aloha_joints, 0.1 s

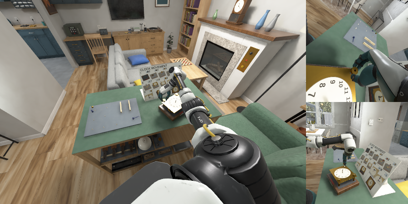R joints 42 40 53 67 -100 -83, 487 -468 115, -2 3 -100, 39 92 2, 17, tips 15 29 124, 23 62 125, 6 60 125, -10 43 56, -22 42 51. Torso joints 444. Base. Head -35 46. Camera 58 -53 698, 57 -40 -72, -58 -81 0
[0.733, 0.691, 0.923, 1.178, -1.747, -1.441, 0.18, 0.015, 0.029, 0.124, 0.023, 0.062, 0.125, 0.006, 0.060, 0.125, -0.010, 0.043, 0.056, -0.022, 0.042, 0.051, 0.444, 0.000, 0.000, 0.000, -0.619, 0.800]

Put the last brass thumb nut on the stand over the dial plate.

[0.734, 0.691, 0.922, 1.177, -1.744, -1.444, 0.02, 0.016, 0.038, 0.122, 0.023, 0.055, 0.123, 0.006, 0.058, 0.124, -0.010, 0.043, 0.056, -0.021, 0.041, 0.052, 0.444, 0.000, 0.000, -0.001, -0.618, 0.800]
